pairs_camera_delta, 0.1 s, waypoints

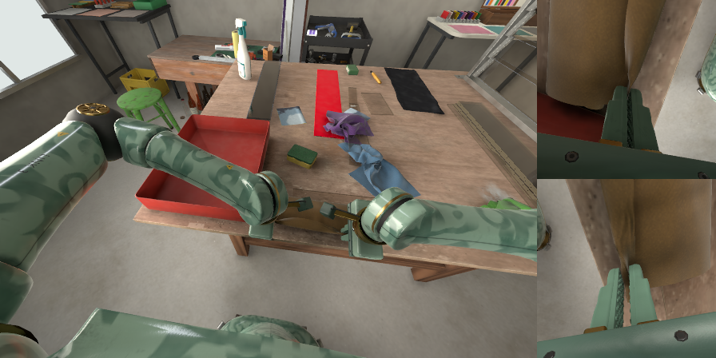R 198 141 466, 3 40 92, 14 -91 39, 8. L -3 109 490, 5 38 92, -14 92 -37, 2. Base. Head 8 52. Camera 490, 0 -62 -79

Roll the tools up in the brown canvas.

R: position x=+0 y=+1 z=-4 grip=+25 | L: position x=-1 y=+1 z=-4 rotation rx=-0.5 ry=-0.4 rz=+0.3 grip=+29 | base forward=+0 left=+0 turn_left=-0.1 | head pan=+0.2 tilt=+0.0
